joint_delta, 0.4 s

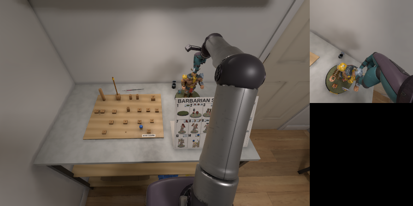R joints 14 40 2 62 6 43 -13, 721 -115 271, -4 0 -100, 100 -5 -4, 13, tips 16 27 124, 15 66 125, 7 45 62, -10 43 55, -22 42 51. Torso joints 716. Base. Camera 22 151 760, 66 -2 -75, -3 -100 0

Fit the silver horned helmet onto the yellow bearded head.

R500504500497500499500487t502515496i502484495m500500500r500499500l501499500
